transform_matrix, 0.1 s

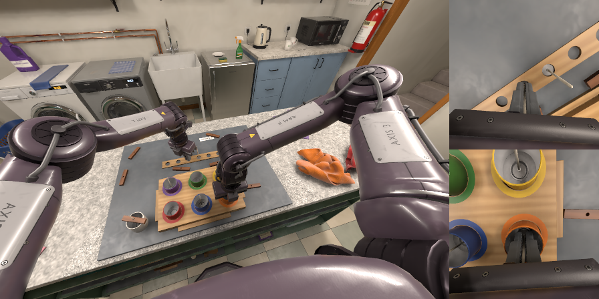R 384 -105 44, 12 0 -99, 1 -100 0, 6. L 631 26 34, 9 -8 -99, -64 -77 0, 2. Base. Camera 134 -22 599, 65 -18 -74, -26 -96 0
right matrix: 0.993 0.007 0.120 0.384 0.007 -1.000 0.002 -0.105 0.120 -0.001 -0.993 0.044; gripper: 0.006
left matrix: 0.763 -0.641 0.089 0.631 -0.636 -0.768 -0.080 0.026 0.119 0.004 -0.993 0.034; gripper: 0.002
base: 0.000 0.000 0.000

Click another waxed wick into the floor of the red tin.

right matrix: 0.993 0.008 0.121 0.384 0.007 -1.000 0.002 -0.105 0.121 -0.001 -0.993 0.044; gripper: 0.008
left matrix: 0.763 -0.641 0.090 0.628 -0.636 -0.768 -0.080 0.027 0.120 0.004 -0.993 0.053; gripper: 0.000
